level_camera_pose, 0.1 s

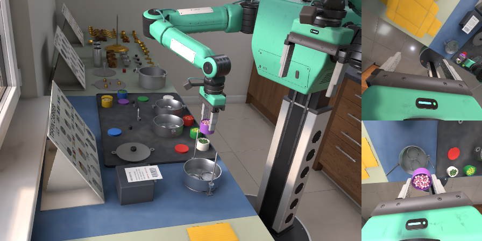R 151 521 1017, 1 100 0, -36 0 93, 52. L 295 218 667, 0 100 1, -60 -1 80, 110. Base. Camera 1504, 5 46 89, 99 -10 0
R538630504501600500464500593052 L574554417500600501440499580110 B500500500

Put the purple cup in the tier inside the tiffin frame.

R544639498501600500464501593042
